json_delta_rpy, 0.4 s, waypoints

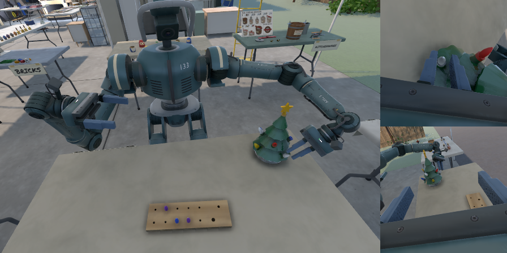R 400 -155 370, 12 98 -14, 99 -12 3, 110. L 416 453 98, -3 -71 -70, -65 -52 55, 22. Base. Camera 828 15 659, -75 6 -66, 11 99 -4

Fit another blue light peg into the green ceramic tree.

{"right": {"position": {"x": 0.0, "y": -0.1, "z": 0.0}}, "left": {"position": {"x": 27.5, "y": -84.0, "z": 94.2}, "rotation": {"roll": 22.0, "pitch": 7.1, "yaw": 7.2}}, "base": {"forward": -0.1, "left": -0.2, "turn_left": 0.0}}
